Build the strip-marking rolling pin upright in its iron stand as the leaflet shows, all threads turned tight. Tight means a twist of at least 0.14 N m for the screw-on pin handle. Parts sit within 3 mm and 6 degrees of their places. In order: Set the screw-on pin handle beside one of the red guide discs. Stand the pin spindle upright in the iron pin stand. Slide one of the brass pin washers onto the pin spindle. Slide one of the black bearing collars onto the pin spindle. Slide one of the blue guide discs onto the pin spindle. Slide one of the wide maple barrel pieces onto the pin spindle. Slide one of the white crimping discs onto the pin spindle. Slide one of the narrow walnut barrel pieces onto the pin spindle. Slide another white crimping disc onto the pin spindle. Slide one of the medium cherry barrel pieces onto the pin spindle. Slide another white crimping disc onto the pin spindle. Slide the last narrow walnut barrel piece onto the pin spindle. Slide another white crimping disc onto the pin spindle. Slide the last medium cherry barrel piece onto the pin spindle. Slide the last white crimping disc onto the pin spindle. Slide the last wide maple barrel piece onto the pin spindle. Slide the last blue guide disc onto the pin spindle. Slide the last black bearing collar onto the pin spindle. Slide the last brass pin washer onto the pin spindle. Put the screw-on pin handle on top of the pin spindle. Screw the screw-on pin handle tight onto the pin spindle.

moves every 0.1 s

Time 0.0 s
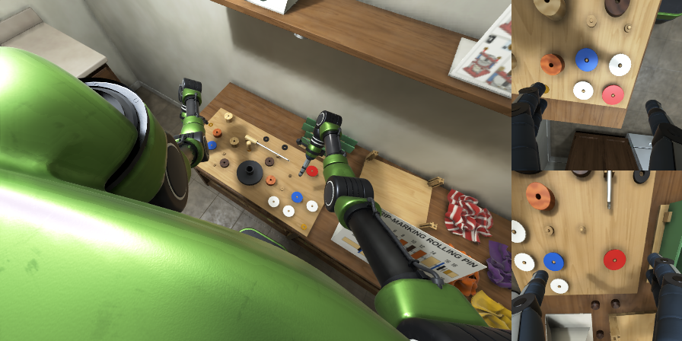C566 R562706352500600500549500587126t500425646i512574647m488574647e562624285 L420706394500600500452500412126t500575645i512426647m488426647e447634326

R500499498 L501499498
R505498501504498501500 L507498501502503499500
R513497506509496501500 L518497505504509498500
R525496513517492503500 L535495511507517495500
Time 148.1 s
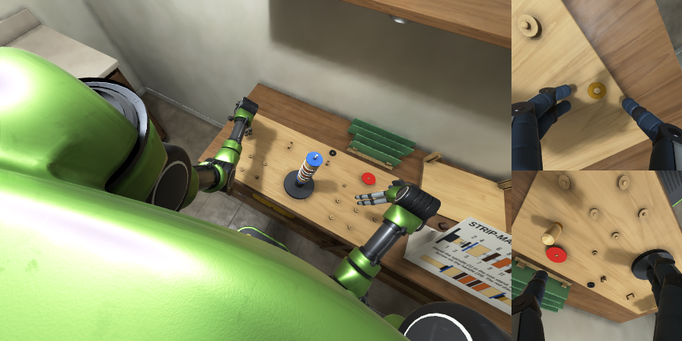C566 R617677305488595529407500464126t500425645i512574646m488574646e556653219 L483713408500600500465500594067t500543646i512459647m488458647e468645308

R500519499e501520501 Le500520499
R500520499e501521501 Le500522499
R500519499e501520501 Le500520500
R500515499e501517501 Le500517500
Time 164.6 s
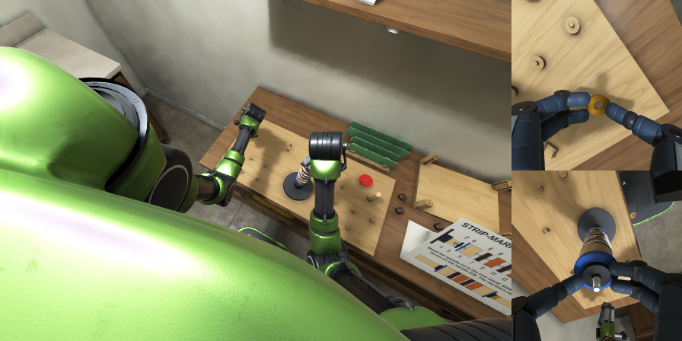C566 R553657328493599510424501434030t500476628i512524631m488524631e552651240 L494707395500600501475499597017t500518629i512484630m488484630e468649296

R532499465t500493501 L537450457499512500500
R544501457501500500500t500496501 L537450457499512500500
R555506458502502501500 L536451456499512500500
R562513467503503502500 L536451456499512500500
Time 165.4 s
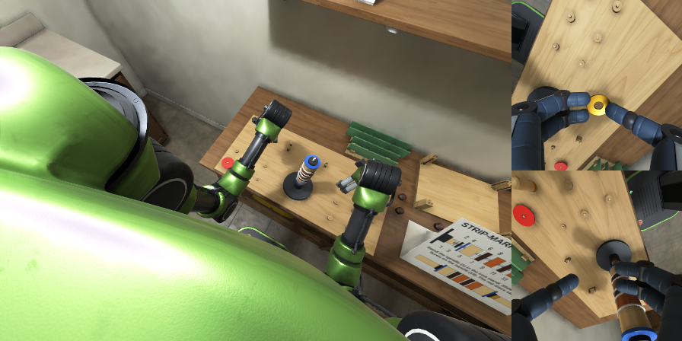C566 R588665313489598515420501439042t500470629i512529631m488529631e556653222 L517675369500600500501500600017t500518629i512484630m488484630e469651286

R569530499505507503500 L536451458499512500500
R569529499505507502500 L536451457499512500500
R569529499505507502500 L536452456499511500500
R568530499505507502500 L537455455499511500500
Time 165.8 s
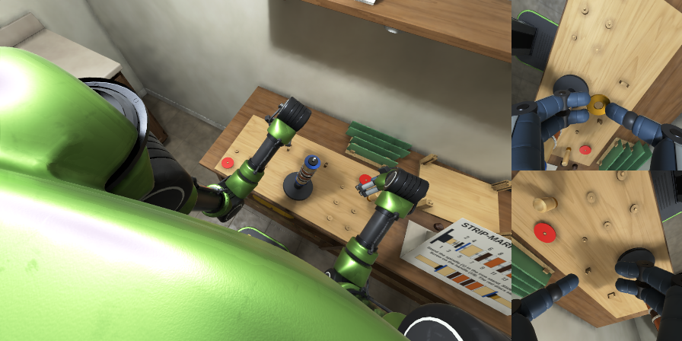C566 R610675313487597521416501446042t500470629i512529631m488529631e559653224 L529660355499600500514500599017t500518629i512484630m488484630e475650287

R568530499505507503500 L539460453500509500500
R568530500506507503500 L541467451500508500500
R564531500505507502500 L543478448
R555533499505506502500 L542488449499503500500
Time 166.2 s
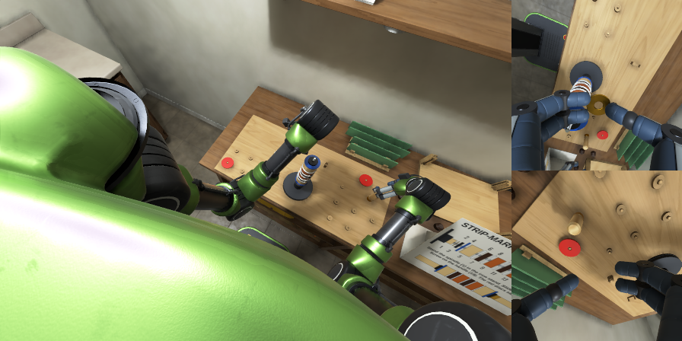C566 R629684313485595527413500451042t500470629i512529631m488529631e566652229 L541649342499600500522500597017t500518629i512484630m488484630e484648287

R537534499 L533500458
R520532500502503500500 L522508471
R507522500 L511509484
hold
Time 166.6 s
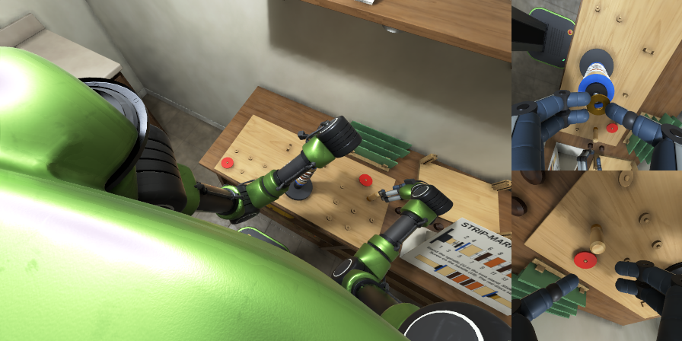C566 R641695314484594531410500456042t500470629i512529631m488529631e569651232 L552649329499600500524500597017t500518629i512484630m488484630e487648284

R498503500 L499502498
hold
L499500500500500499500
hold
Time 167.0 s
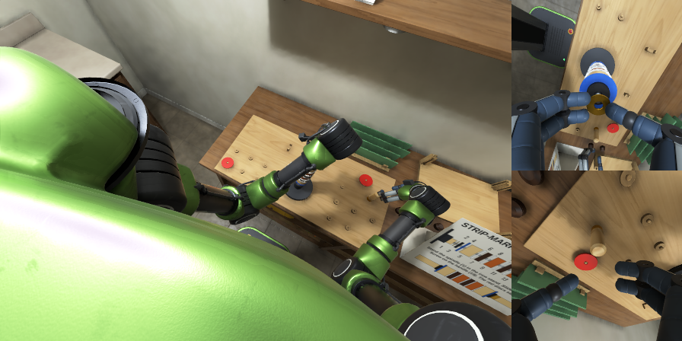C566 R642696314485594531410500456042t500470629i512529631m488529631e570651231 L553650328499600500524501597017t500518629i512484630m488484630e487648284

hold
hold
hold
R498499501 L497500500
hold
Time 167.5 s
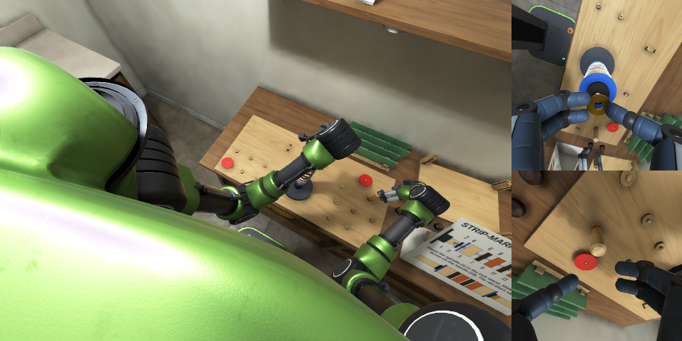C566 R642697314485594531410500456042t500470629i512529631m488529631e570651231 L552650329500600500524500597017t500518629i512484630m488484630e487648284

R498499501
R498499500 L498499499
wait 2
Rt500498502i500502502m500502502
Rt500488511i500511510m500511510
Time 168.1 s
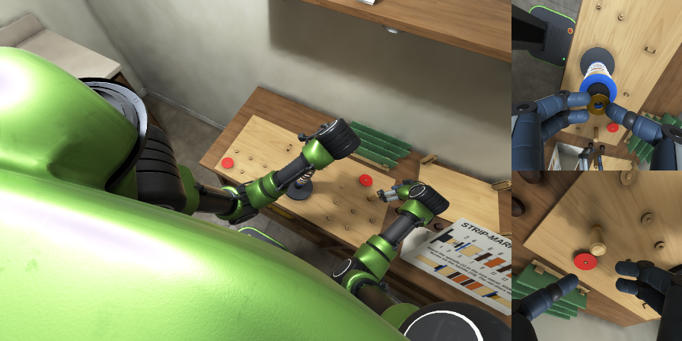C566 R641697314485594531410500456045t500469631i512530632m488530632e570651231 L552650329500600500524500597017t500518629i512484630m488484630e486648284

Rt500472516i500527516m500527516
Rt500462513i500533513m500533513
Rt500469506i500528507m500528507
hold
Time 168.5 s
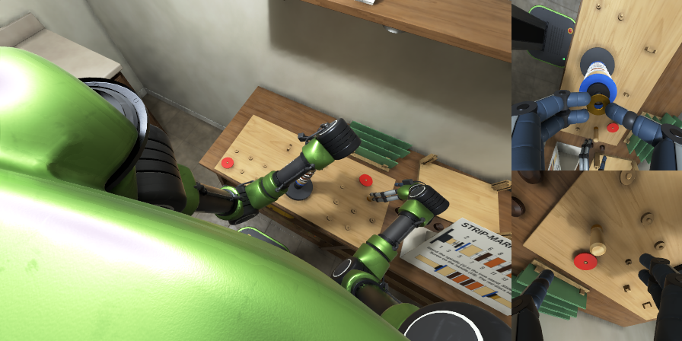C566 R641697314485594531410500456120t500430646i512567648m488567648e570651231 L552650329500600500524500597017t500518629i512484630m488484630e486648284

Rt500492499i500510499m500510499
hold
Ri500504499
R499501499t500509500i500492500m500492500 L498501500
R499503499t500512500i500488500m500488500 L498503499
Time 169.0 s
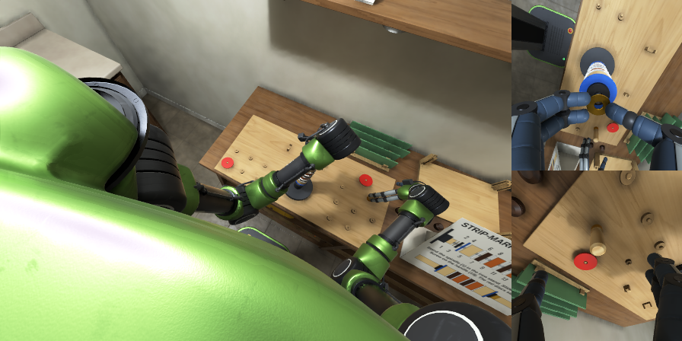C566 R641697314485594531410500456126t500427646i512572647m488571647e570651231 L552650329500600500524500597017t500518629i512484630m488484630e486648284

R499507499499500500500t500511500i500489500m500489500 L498505499
R498509499t500511499i500490499m500490499 L498506499
R498510499t500511500i500489500m500489500 L498507499
R498510499t500511500i500489500m500489500 L498508499
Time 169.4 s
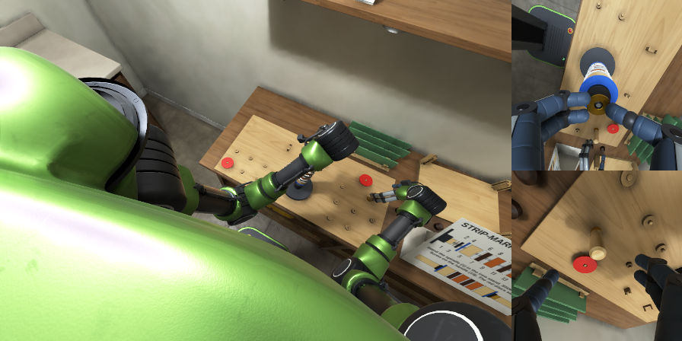C566 R641699314485594530410500456096t500442646i512556647m488556647e570651231 L552652328500600500524500597017t500518629i512484630m488484630e485648283

R499510499t500512500i500488500m500488500 L498510499
R499509499t500512500i500489500m500489500 L499511499
R499508498t500511500i500489500m500489500 L499509499t500497498i500502499m500502499
R499506499t500512500i500488500m500488500 L499506500t500500499i500501500m500501500
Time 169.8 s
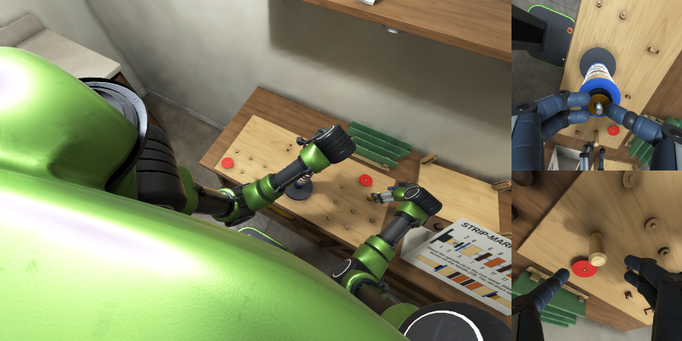C566 R641703314485594530410500456069t500456646i512543647m488542647e569651231 L552655328500600500524501597017t500519629i512484630m488484630e483649282

R499510499t500512500i500488500m500488500 Lt500502500i500498500m500498500
R499519499t500512500i500488500m500488500 Lt500503500i500497500m500497500
R498526499t500503499i500497499m500497499 L492500501t500505501i500493500m500493500
R498528499t500507499i500495499m500495499 L479499504t500507501i500491500m500491500
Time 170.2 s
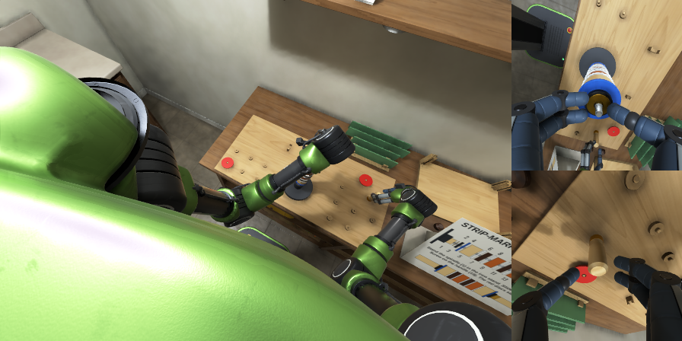C566 R641708314485594530410500456044t500469646i512530647m488530647e569651231 L552656329500600500524500597023t500521629i512481630m488481630e483649282

R499523500t500505500i500495500m500495500 L466502506501498497500
R499514500t500504500i500496500m500496500 L457507506503496492500
Rt500504500i500496500m500496500 L459515502504492486500
R498501499t500504500i500495500m500495500 L468521497505490482500
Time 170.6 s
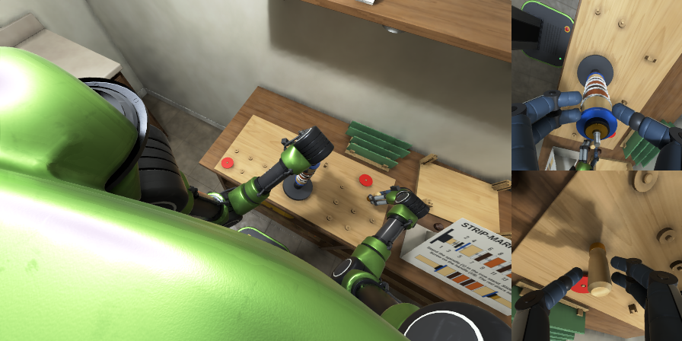C566 R641714314485594530410500456036t500473645i512527646m488526646e570651232 L542658330504600501522498598035t500527629i512475631m488475630e470652278

Rt500504500 L479525492506488480500
Rt500504500i500496500m500496500 L488527489506488479500
Rt500504500i500496500m500496500 L492529488506488478500
Rt500504500i500496500m500496500 L494529488506488478500
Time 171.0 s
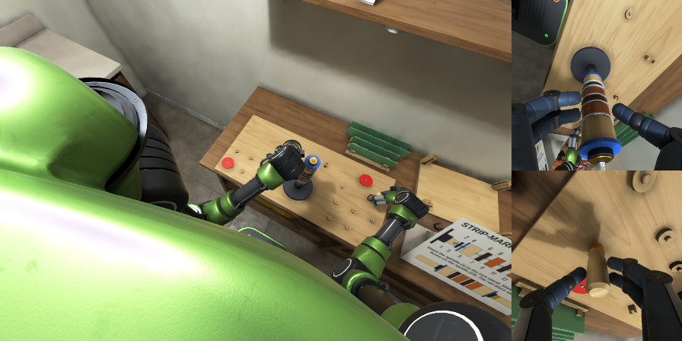C566 R642714314485594530410500456026t500478645i512521646m488521646e570651232 L536667328528595511505487599035t500527629i512474631m488474630e451653267

Rt500504500i500496500m500496500 L494530488507488478500
Rt500499500i500496500m500500501 L494529488507487478500
R499492500t500501500i500499500m500499500 L494530488506487478500
R498480500t500505498i500497499m500496499 L494529488506488477500
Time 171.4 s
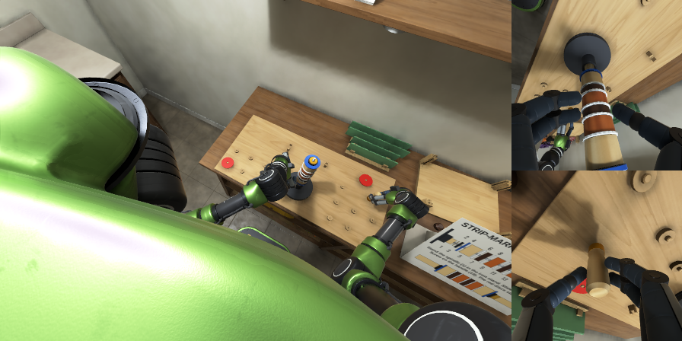C566 R642714314485594530410500456023t500479646i512519647m488520647e570651232 L535676325548585524487480597035t500527629i512474631m488474630e433649261

R492465501500499500500t500509497i500496498m500494498 L495530487506488477500
R480452503500497500500t500506498i500497499m500496498 L495530487506488478500
R467445506500496500500t500506498i500496498m500495498 L495530487506487478500
R457444508500495500500t500506498i500494498m500494498 L495530488506487478500
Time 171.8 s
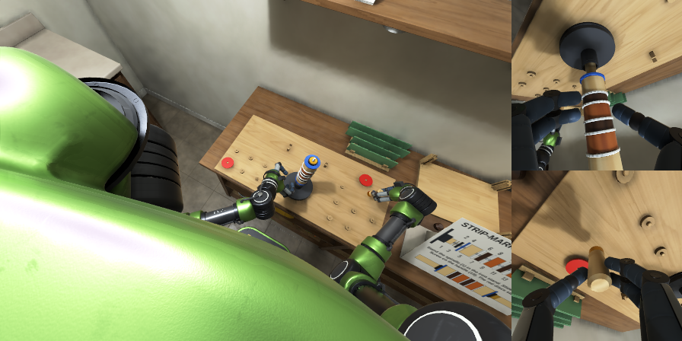C566 R637701315485594530411500454020t500481645i512519646m488519646e567652230 L534686321562569537468479592035t500527629i512474631m488474630e422646261

R452445508500495500500t500507498 L495531488506488478500
R451445509500494500500t500508498 L496533489506489479500
R450445509500494501500 L497534491505491483500
R451445509500494501500m500494498 L498534494503494489500
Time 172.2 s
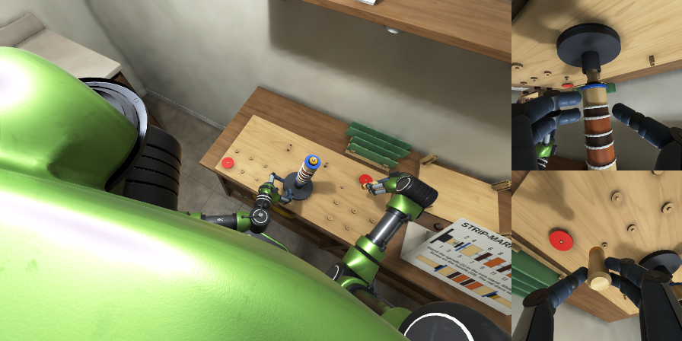C566 R623686317484594529414501450020t500482645i512518646m488519646e563653228 L533695318570553549454481587035t500527629i512474631m488474630e421646268

R450446508500495501500 L499528496502497494500
R450446508500495501500
R450446508500494501500
R450445509501494501500
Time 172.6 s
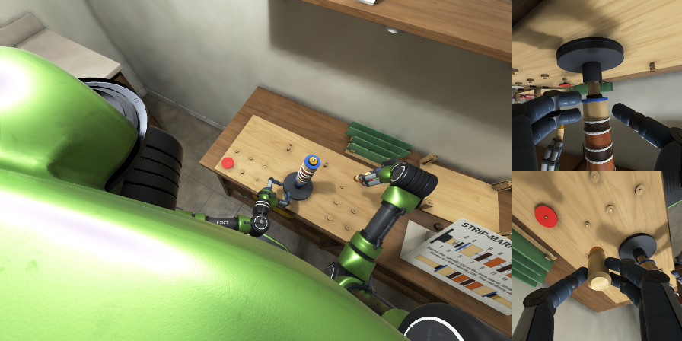C566 R605666320482594528417500444020t500482645i512518646m488519646e561653229 L533704317571546553449482584035t500527629i512474631m488474630e423647270

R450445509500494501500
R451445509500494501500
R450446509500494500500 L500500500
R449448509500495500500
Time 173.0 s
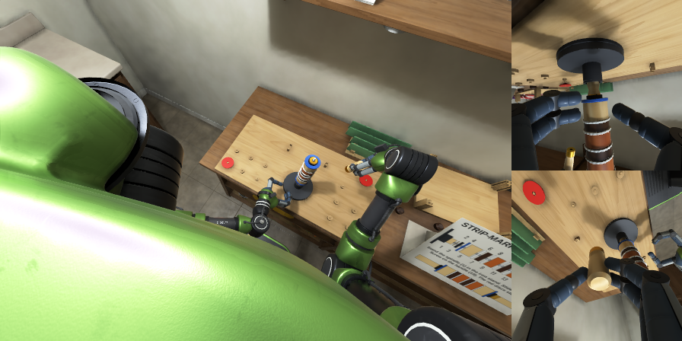C566 R589648323480594527421500439020t500482645i512518646m488519646e562651236 L533704317571546553449482584035t500527629i512474631m488474630e423647270

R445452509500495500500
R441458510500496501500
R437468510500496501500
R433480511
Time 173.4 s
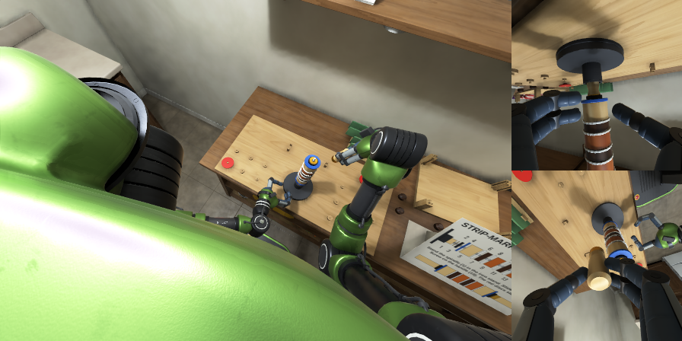C566 R571634326479594526424500435020t500482645i512518646m488519646e560649247 L533704317571546553449482584035t500527629i512474631m488474630e423647270

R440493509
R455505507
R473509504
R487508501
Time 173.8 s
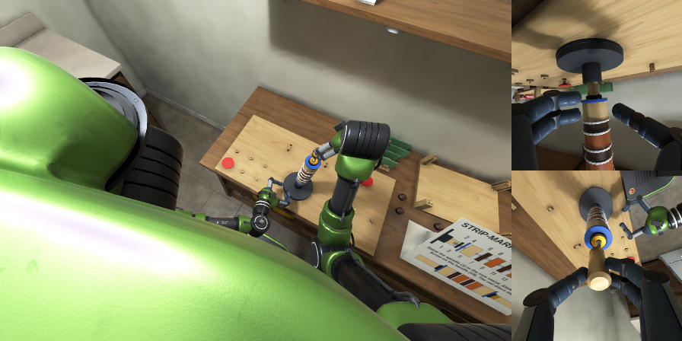C566 R555634329478594525425500434020t500482645i512518646m488519646e555648248 L533704317571546552449483584035t500527629i512474631m488474630e424647270

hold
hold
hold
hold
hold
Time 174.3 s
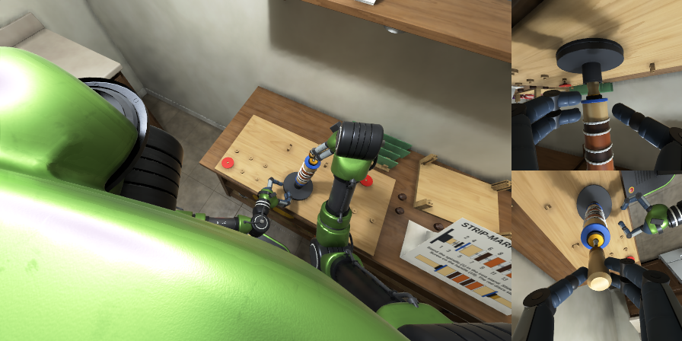C566 R553635329478594525425500434019t500482645i512518646m488519646e554648248 L533704318571546552449483584035t500527629i512474631m488474630e423647270

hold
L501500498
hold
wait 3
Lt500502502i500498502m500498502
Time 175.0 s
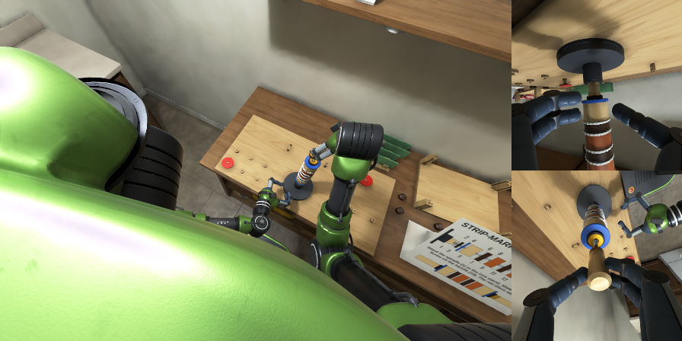C566 R553635329478594525425500434019t500482645i512518646m488519646e554648248 L533704317571546553449483584036t500527629i512474631m488474631e424647270

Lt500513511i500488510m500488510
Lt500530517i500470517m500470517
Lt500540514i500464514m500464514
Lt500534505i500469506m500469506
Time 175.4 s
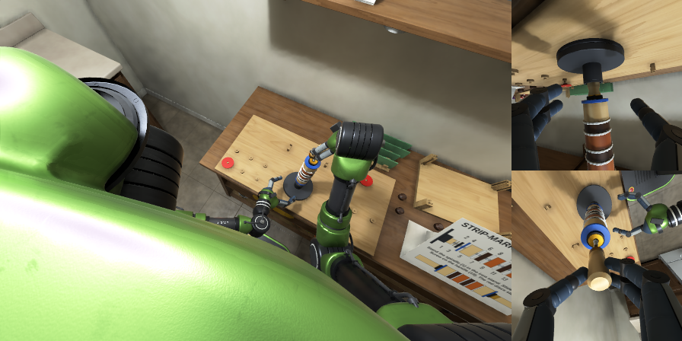C566 R553635329478594525425500434019t500482645i512518646m488519646e554648248 L533704317571546552449482584091t500555646i512447647m488447647e424647270

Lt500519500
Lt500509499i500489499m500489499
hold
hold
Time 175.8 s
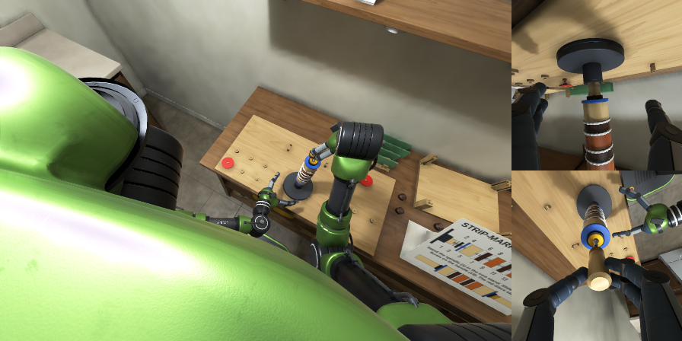C566 R553635329478594525425500434019t500482645i512518646m488519646e554648248 L533704317571546552449483584126t500576646i512426647m488426647e424647270

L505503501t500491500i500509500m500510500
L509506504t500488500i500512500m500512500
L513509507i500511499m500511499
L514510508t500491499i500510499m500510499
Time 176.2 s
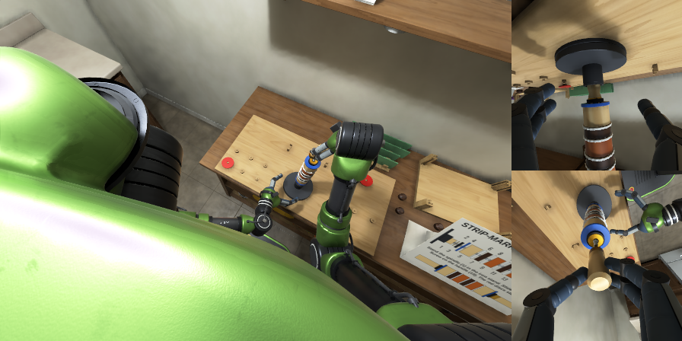C566 R553635329478594525425500434019t500482645i512518646m488519646e554648248 L536706319571546552449483584108t500564646i512439647m488439647e426648269

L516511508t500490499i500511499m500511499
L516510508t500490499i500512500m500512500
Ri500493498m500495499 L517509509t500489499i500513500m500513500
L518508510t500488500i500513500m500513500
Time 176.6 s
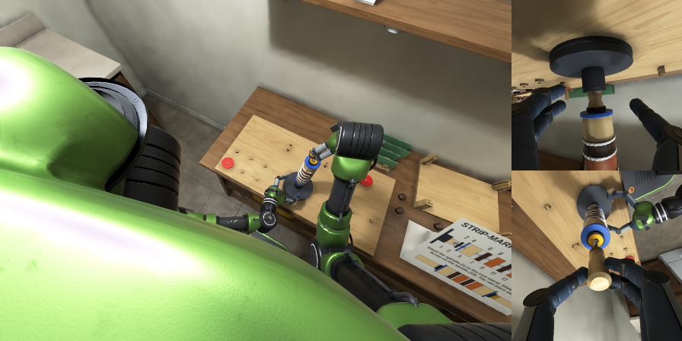C566 R553635329478594525425500434020t500482645i512518646m488519646e554648248 L541710322571546553449482584081t500551645i512453646m488454646e432650268

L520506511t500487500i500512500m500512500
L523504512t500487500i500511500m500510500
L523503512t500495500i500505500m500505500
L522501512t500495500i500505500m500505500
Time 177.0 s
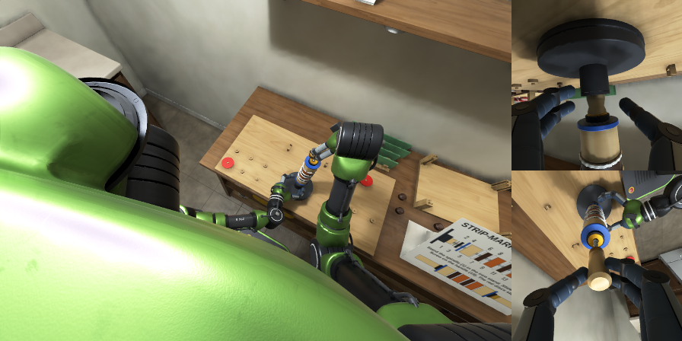C566 R553635329478594525425500434020t500482645i512518646m488519647e554648248 L549711326572546552449483584058t500539645i512464646m488464646e440652268

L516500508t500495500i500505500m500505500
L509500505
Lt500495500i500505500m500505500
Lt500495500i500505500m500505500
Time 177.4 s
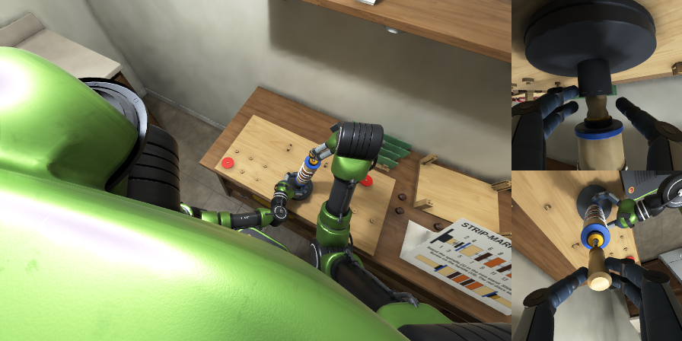C566 R553635329478594525425500434020t500482645i512518646m488519647e554648248 L552711328571546552449483584049t500534645i512469646m488468646e444652268

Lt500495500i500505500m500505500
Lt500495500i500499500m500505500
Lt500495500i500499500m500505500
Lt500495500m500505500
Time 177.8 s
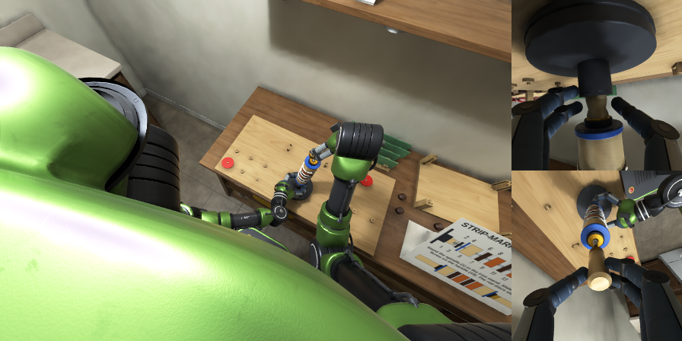C566 R553635329478594525425500434020t500482645i512518646m488519647e554648248 L552712328571546552449483584038t500527645i512469647m488475646e444652268

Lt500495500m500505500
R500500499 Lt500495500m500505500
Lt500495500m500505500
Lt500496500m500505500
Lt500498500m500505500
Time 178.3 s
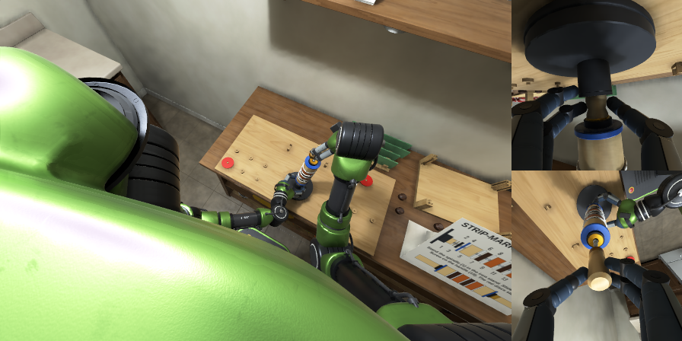C566 R553635329478594525425500434020t500482645i512518646m488519647e554648248 L552712328571546552449483584030t500522645i512468647m488480647e444652268

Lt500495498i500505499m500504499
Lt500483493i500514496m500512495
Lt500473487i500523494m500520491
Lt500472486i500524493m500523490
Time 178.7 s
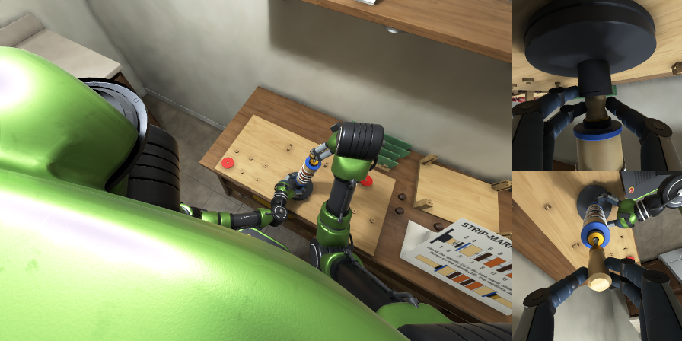C566 R553635329478594525425500434020t500482645i512518646m488519647e554648248 L552712328571546552449483584025t500519644i512471646m488482646e444652268

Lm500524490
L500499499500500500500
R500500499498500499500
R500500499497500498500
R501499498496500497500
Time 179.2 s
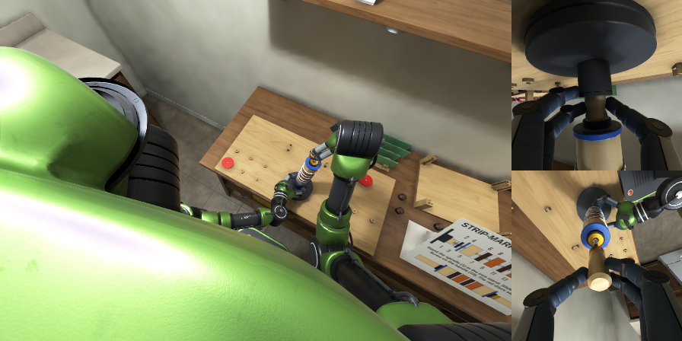C566 R553635329478595524425499434020t500482645i512518646m488519647e554648249 L552712328571547552449483584025t500518644i512471646m488482646e444652268

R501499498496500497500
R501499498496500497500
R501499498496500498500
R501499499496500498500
